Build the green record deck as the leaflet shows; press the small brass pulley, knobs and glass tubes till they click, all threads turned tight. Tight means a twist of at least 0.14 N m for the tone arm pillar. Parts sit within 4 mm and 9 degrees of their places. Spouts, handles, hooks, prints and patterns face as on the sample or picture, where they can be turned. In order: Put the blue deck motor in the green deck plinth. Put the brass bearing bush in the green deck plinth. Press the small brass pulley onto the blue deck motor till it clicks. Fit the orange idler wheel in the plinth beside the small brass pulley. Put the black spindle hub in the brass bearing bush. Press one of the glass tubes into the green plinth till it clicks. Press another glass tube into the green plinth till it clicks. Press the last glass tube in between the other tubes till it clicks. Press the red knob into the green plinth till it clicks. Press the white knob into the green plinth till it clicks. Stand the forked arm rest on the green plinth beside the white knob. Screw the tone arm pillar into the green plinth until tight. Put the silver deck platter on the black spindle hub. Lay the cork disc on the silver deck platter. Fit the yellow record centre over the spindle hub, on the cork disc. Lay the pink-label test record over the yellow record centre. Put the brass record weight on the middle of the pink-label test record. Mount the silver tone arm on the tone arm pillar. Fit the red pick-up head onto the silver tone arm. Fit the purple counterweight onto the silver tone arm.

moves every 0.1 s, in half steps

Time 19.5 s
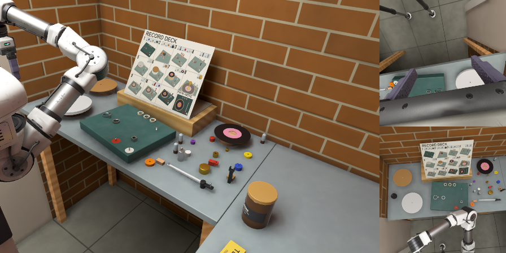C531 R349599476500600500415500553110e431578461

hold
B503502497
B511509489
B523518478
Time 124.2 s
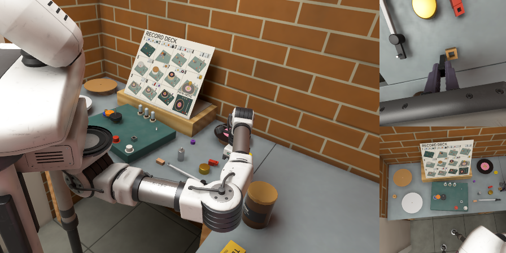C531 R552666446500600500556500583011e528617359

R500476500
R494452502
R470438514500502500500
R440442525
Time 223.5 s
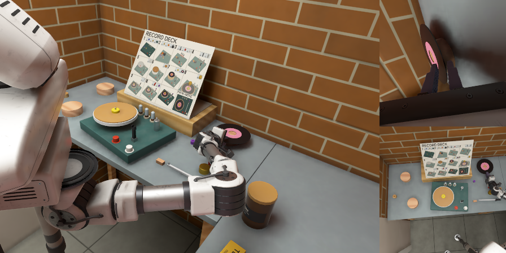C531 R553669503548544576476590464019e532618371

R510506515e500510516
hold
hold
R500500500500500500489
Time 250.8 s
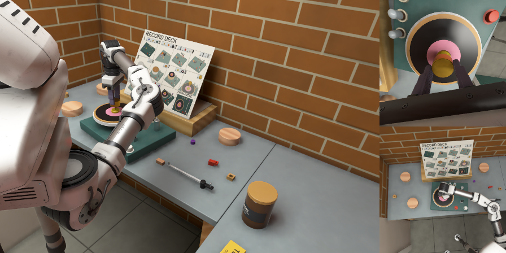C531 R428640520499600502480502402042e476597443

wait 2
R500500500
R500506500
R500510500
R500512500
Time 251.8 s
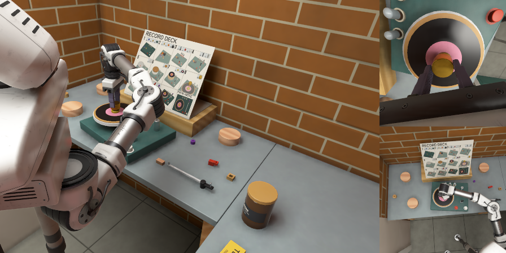C531 R428644521499600502480502402042e476599444

R500512500
R500510500
R500506500
hold
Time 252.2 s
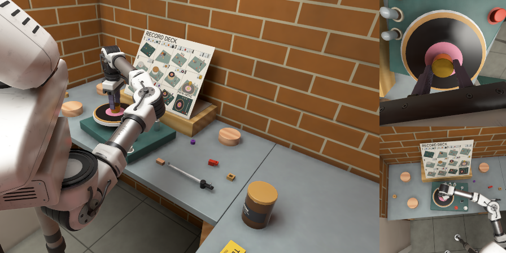C531 R428646521499600502480502402042e477600444

R500500500501500502500
hold
hold
R500500500500500500510
R500500500500500500507
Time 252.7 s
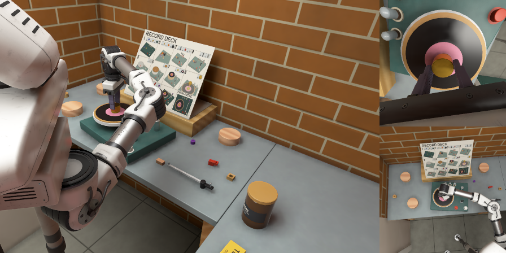C531 R428646521499600502480502402042e477600443

hold
hold
hold
hold
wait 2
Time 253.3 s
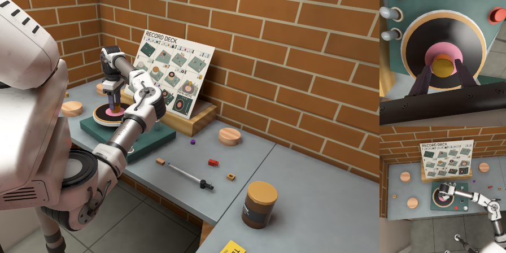C531 R428646521499600502480502402049e478600443

R505478496
R514460489500502500500
R542466466500506500500
R570492441500510500500
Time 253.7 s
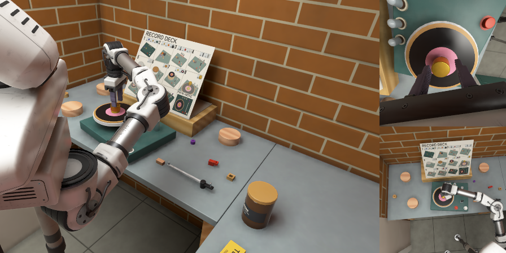C531 R434641516499600502477502403049e481597441

R589508428498512501500
R589510426498512501481
R587510427497512500500e587500427
R589510426497512500500e582504423
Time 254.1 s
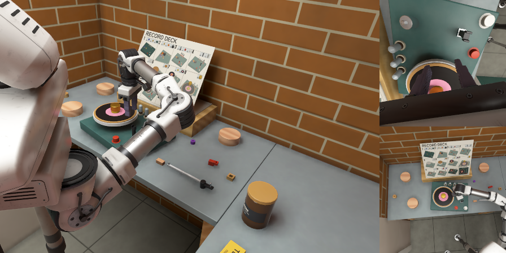C531 R452643501499600502469502405040e500595426

R591512424497512500500
R589512426498512501500
R587512427498512501500
R589512428497512500500
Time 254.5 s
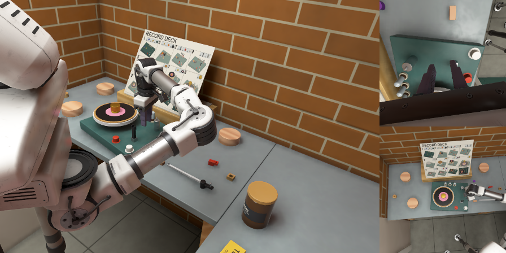C531 R470645486499600502461501408030e514596409

R589512428499512498500
R587512427499512498500e545510407
R589512426498512501500e541514405
R589512426497512500500e534514406
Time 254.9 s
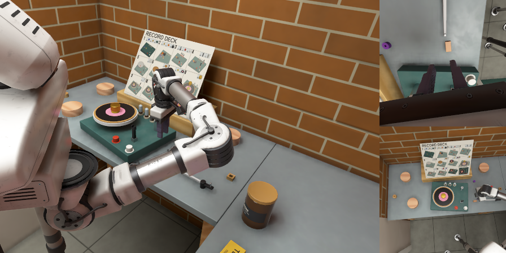C531 R488648471499600501453501411030e524597390

R587512427497514500500
R587512427499512498500
R587512427500512500500
R587512427500512500500
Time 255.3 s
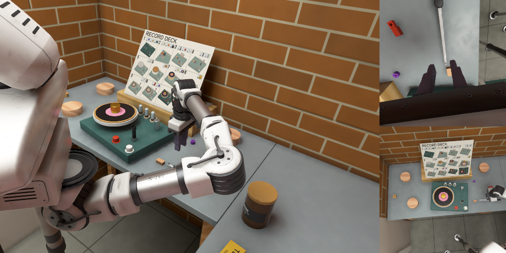C531 R505650456499600501446501416030e528600370

R589512428497512500500
R589514428497512500500e503520418
R581532432497512500500e502530426
R569550442499510498500
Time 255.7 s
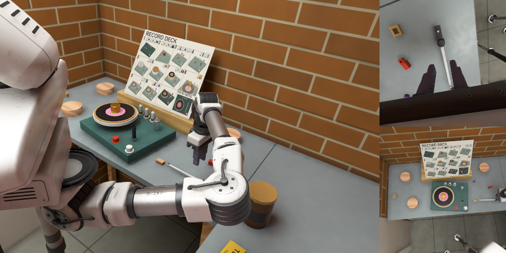C531 R522655441499600500439500421030e529604353

R544560465
R520554484500502500500
R505534496
R502514499
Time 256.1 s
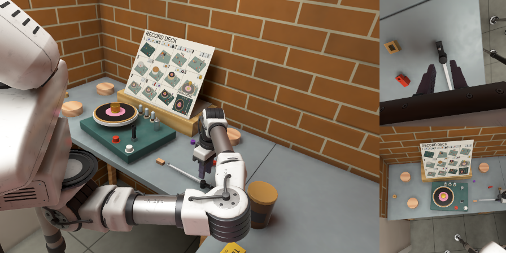C531 R527664438499600500438500422030e529609347

hold
hold
R500516500
R500534500
R500542500
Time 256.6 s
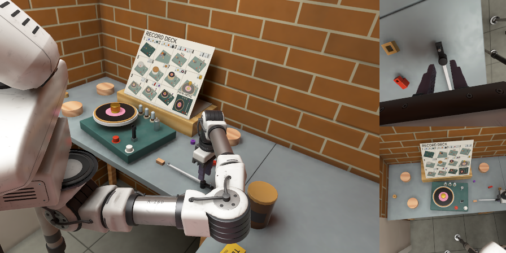C531 R527667438499600500438500422030e529611347

R500538500
R500532500
R500530500
R499528498
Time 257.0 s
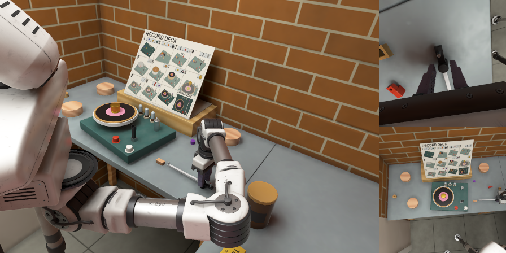C531 R527674438499600500438500422030e530614347

R499524498
R500514500
hold
hold
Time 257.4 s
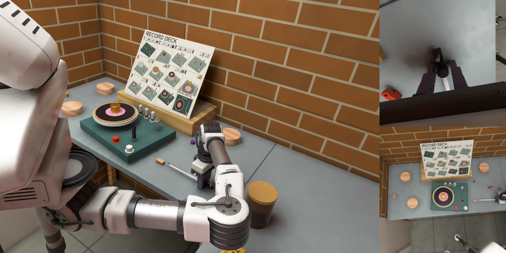C531 R527678438500600500438500422030e530615347

R500500500500500500470
hold
hold
hold
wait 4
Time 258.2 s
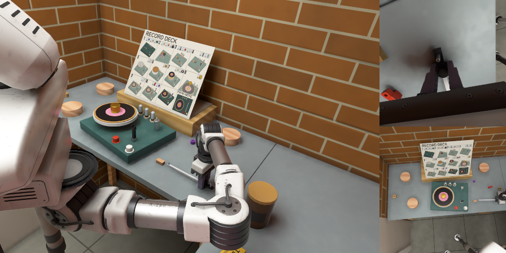C531 R527678438499600500438500422020e530615347

R500476500
R500448500
R501416502
R498400504500498500500e493456503
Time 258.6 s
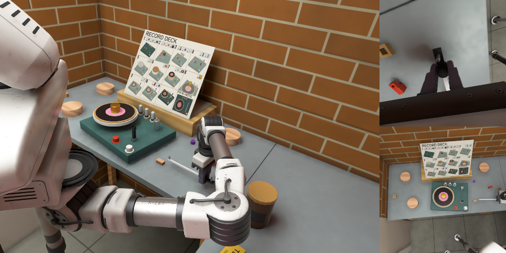C531 R527669438500600500438500422020e529611347

R488396517500490500500e495460519
R475404533498480501500
R463428550500470503500
R457454558500464503500
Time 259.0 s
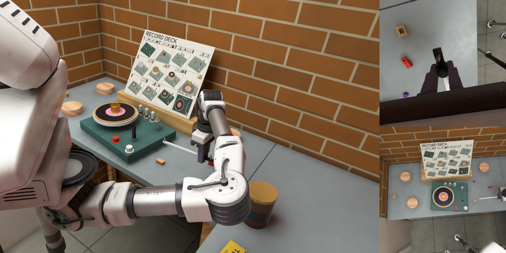C531 R522649444499600500448499415020e529603354

R455480562500462503500
R455492565500462503500
R455498565500462503500
R453500563500462503500
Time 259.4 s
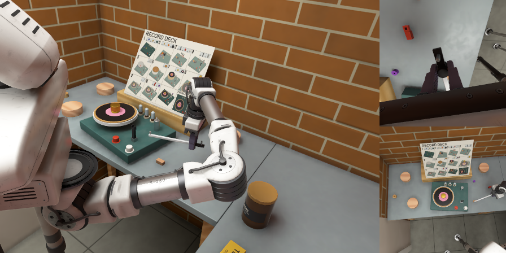C531 R513646457497600499473498404020e529602369

R455500562501462502500
R456500564501462502500
R456500564500462503500
R453500563500462503500e485514577
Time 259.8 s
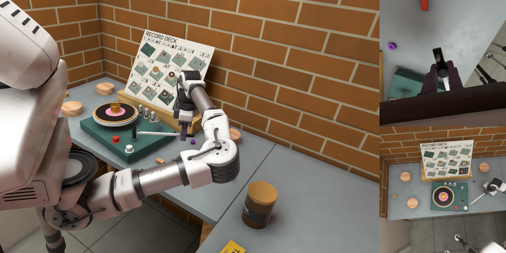C531 R504646470496600498500498400020e527603384

R453500563501462502500
R455500562501460502500
R455500562500462503500
R455500562500462503500
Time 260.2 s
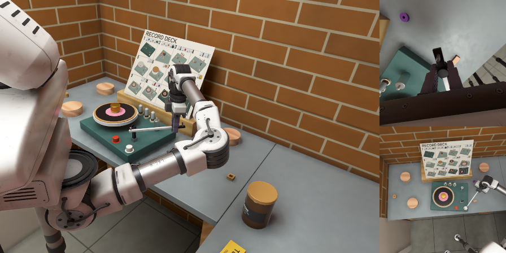C531 R495646482495600496527498404020e523605399

R455500565500462503500
R456500564501462502500
R455500562501462502500
R455500562501462502500
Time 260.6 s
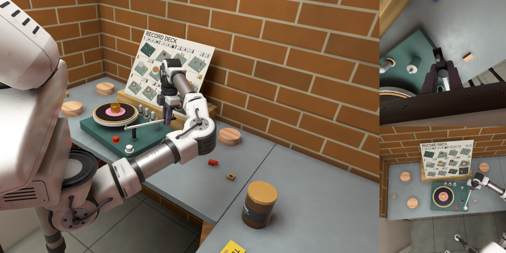C531 R486646495494600495552498415020e515606413

R455500562500462503500
R457500561500464503500
R463500550501470502500
R473500537501478502500
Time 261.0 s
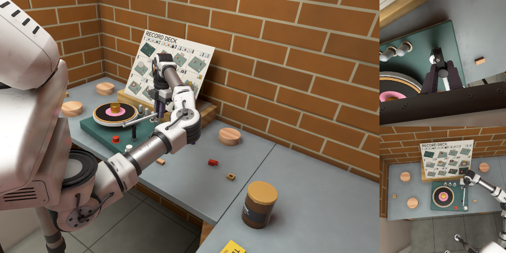C531 R477646507494600493572499430020e505606426

R488500520500488500500
hold
hold
hold
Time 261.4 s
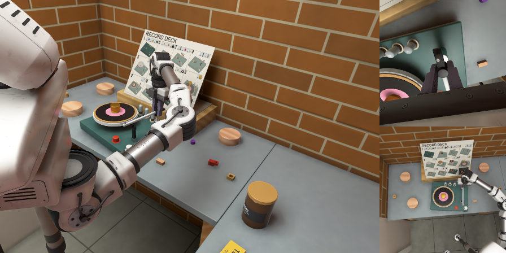C531 R476646510495600493575499434020e503607429

hold
hold
R500504500501498502500
R500508500
R500512500
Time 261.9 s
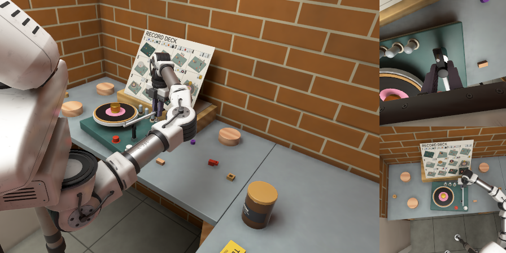C531 R476647510494600493576500435020e503607428

R500512500
R500512500
R500510500
R500510500
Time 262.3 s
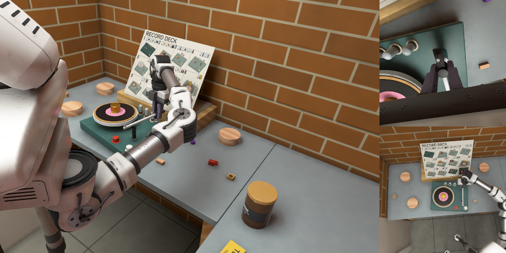C531 R476649510494600493576500435020e504608428

R500510500
R500510500
R500510500
R500512500
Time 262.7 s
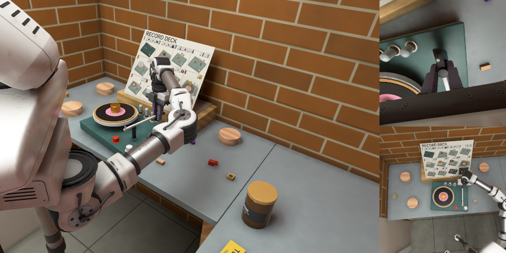C531 R476652510494600493576500435020e504609428

R500510500
hold
hold
R500502500500500500510
R500502500500500500506
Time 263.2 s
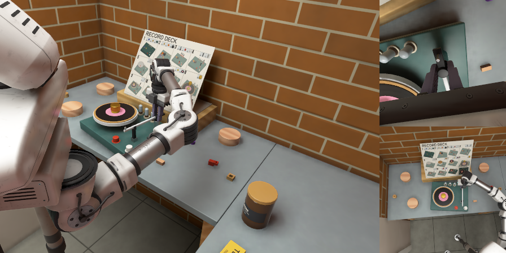C531 R476653510494600494576500435020e504610428

hold
hold
hold
hold
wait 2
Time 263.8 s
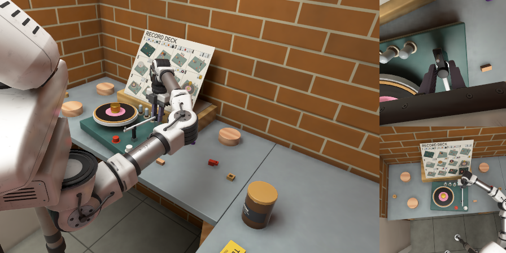C531 R476653510494600493576500435026e504610428

R500474500
R503450497
R521444485500496500500
R546458471502494499522
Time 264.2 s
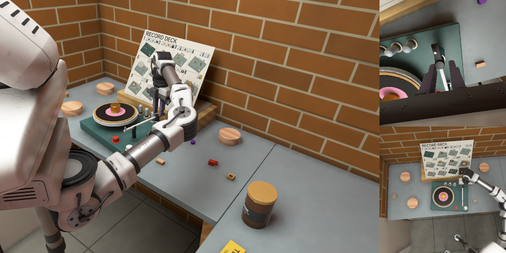C531 R478644508494600493577500436026e504606427

R573488457502490499500e544480444
R588512447503488497500e556488432
R594528442503488497500e559504427
R592532441503488500500e555512428
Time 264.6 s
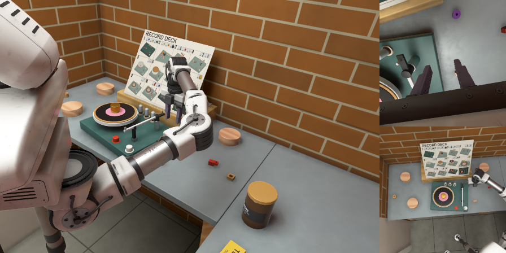C531 R496647497496600495582500442048e514604414

R592532441503486500500e551518426
R592530441503486497500
R593530443503486497500
R593532443503488497500
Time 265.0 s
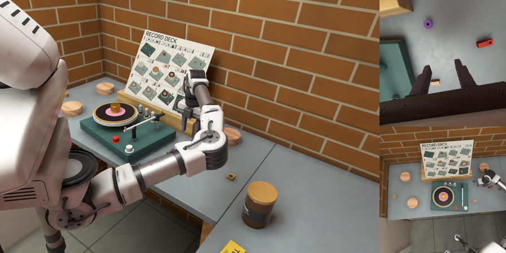C531 R514653486497600498587501450048e523608399

R593532440503488497500
R592532441503488497500
R588538444502488499500
R581546450502488499500
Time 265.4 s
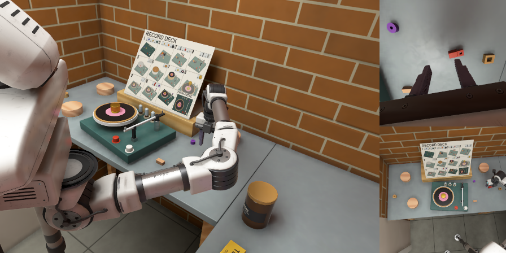C531 R533660474499600499591501458048e529612385

R555552466502492499500
R527550483
R506532495
R502514499
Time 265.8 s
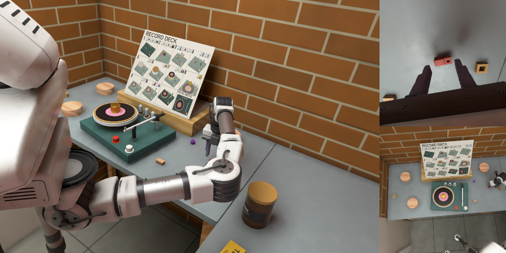C531 R538669470499600500592501460048e531617380

hold
hold
R500516500
R500534500
R500542500
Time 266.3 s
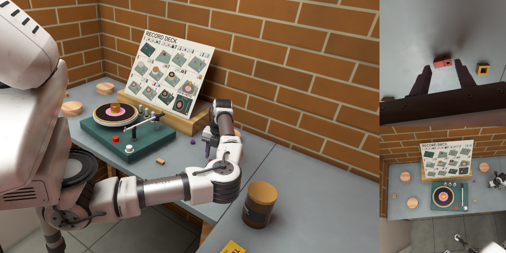C531 R538672470499600500592501460048e531618380

R500534500
R500520500
hold
hold
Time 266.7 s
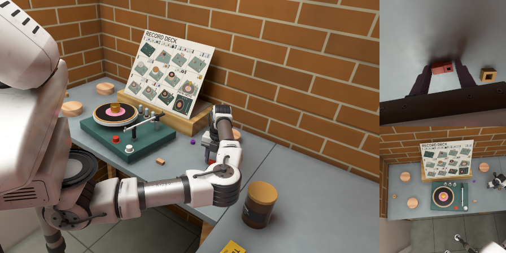C531 R538677470499600500592501460048e531621380

R500500500500500500460
R500500500500500500460
R500500500500500500460
hold
hold
R500500500500500500490
R500500500500500500490
R500500500500500500490
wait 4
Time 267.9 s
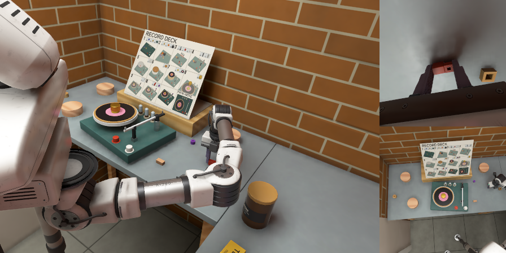C531 R538677470499600500592501460038e531621380

R500476500
R500448500
R500416500
R497400500
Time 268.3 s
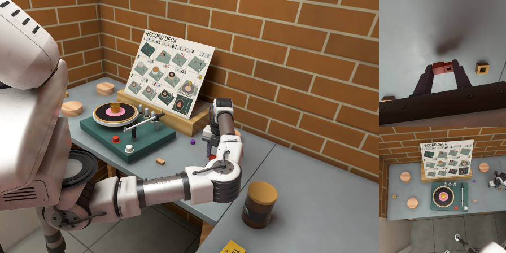C531 R538668470499600500592501460038e531616380

R496388501500498500500e491454508
R487390500500494500500e489452512
R463402502500486500500e488454510
R438418503500476500500
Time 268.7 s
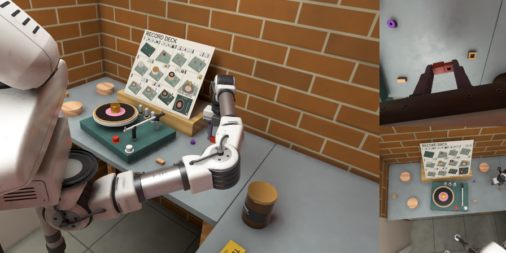C531 R535646470499600500593501464038e528606382

R417446505498468501500
R407472506498464501500
R403490507498460501500
R401498505500460500500
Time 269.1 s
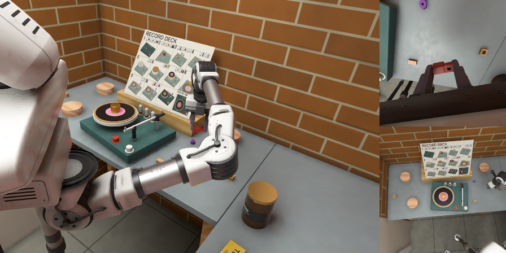C531 R517638472499600500599501488038e527602384

R401500505500462500500
R401500505500462500500
R403500507498462501500
R403500507498460501500
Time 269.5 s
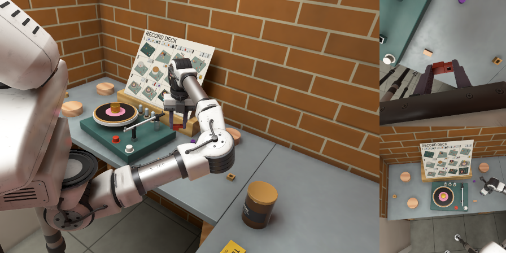C531 R497638473500600499599500516038e525601390

R401500505501460502500
R401500505501462502500e485506545
R401500505500462500500
R401502508500462500500
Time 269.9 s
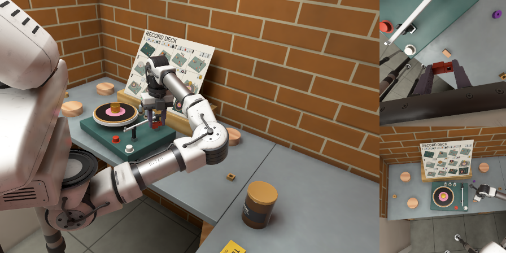C531 R477638474500600499591500542038e522601399

R403500507500462500500
R401500505498462501500
R401500505498462501500
R407504506501462502500
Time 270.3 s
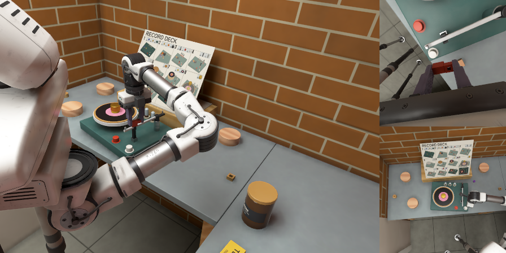C531 R457638475500600499576501565038e516600410

R430516503501472502500
R456526502500482500500
R480522501
hold
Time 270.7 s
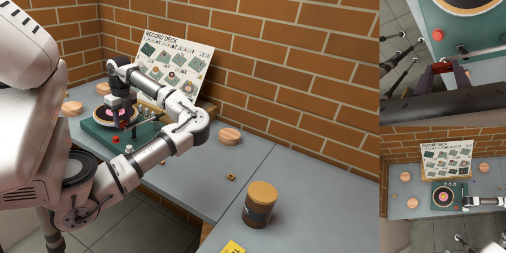C531 R446642476501600499566500576038e512602417

R500502500
hold
hold
hold
R502508499501500502500
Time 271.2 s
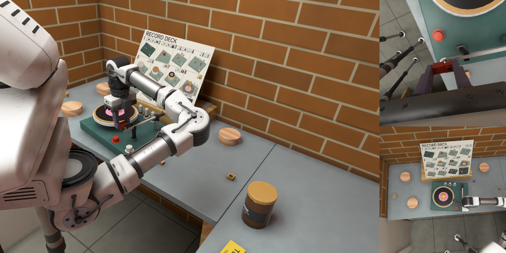C531 R446642476500600499566500575038e512602417

R502516499
R501516502500498503500
R501512502
R500510500500500500500
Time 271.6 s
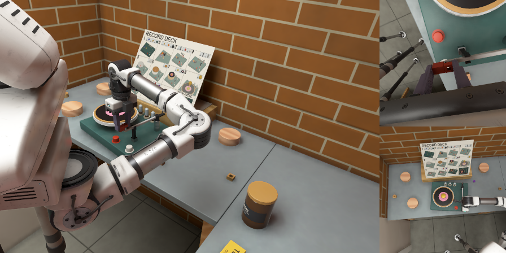C531 R446645476499600499565501576038e513604416

R500508500
R500504500
R500502500
hold
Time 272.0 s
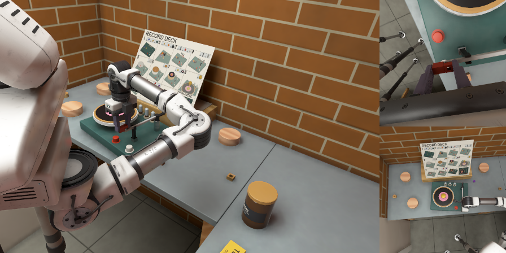C531 R446646476499600500565501576038e513604416

hold
R500504500
R500506500
hold
hold
